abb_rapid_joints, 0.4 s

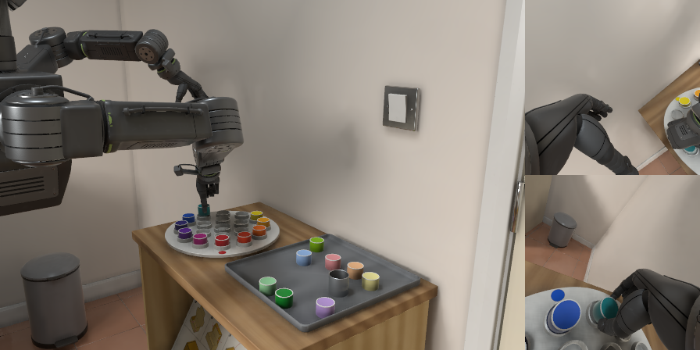R joints 87 3 -112 74 86 -31 11, 522 142 48, 0 0 -100, 42 91 0, 18, tips 12 18 105, 12 59 105, 5 38 53, -8 36 47, -18 36 42. L joints 129 54 -116 112 81 -67 60, 536 217 303, 0 0 -100, -100 0 0, 81, tips 13 10 103, 18 -89 104, 3 -90 105, -11 -90 102, -24 -88 86. Torso joints 744. Base. Camera -52 -960 481, 55 79 -27, 82 -58 -1
T_ROB_R: MoveAbsJ [87.0,2.8,-112.5,74.3,85.9,-30.9,11.4], vmax, fine, tool0;
T_ROB_R: g_MoveTo 18.1;
T_ROB_R: Set_thumb [11.9,17.9,104.6];
T_ROB_R: Set_index [12.4,59.3,105.4];
T_ROB_R: Set_middle [5.0,37.9,53.1];
T_ROB_R: Set_ring [-8.2,36.1,46.7];
T_ROB_R: Set_little [-18.5,35.5,42.3];
T_ROB_L: MoveAbsJ [128.7,53.8,-116.0,111.8,81.3,-66.8,59.5], vmax, fine, tool0;
T_ROB_L: g_MoveTo 80.6;
T_ROB_L: Set_thumb [12.6,10.3,103.3];
T_ROB_L: Set_index [17.7,-89.0,104.3];
T_ROB_L: Set_middle [3.3,-89.5,105.2];
T_ROB_L: Set_ring [-10.5,-90.1,102.1];
T_ROB_L: Set_little [-23.6,-87.9,85.7];
Set_torso [743.7];
Set_base [0.0,0.0,0.0];

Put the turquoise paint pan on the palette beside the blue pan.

T_ROB_R: MoveAbsJ [85.4,2.3,-112.9,72.9,85.2,-30.0,10.8], vmax, fine, tool0;
T_ROB_R: g_MoveTo 2.6;
T_ROB_R: Set_thumb [12.9,30.9,102.3];
T_ROB_R: Set_index [13.8,46.6,102.5];
T_ROB_R: Set_middle [5.0,37.9,53.0];
T_ROB_R: Set_ring [-8.3,35.3,47.2];
T_ROB_R: Set_little [-18.2,35.5,42.3];
Set_base [-0.2,-0.2,0.0];
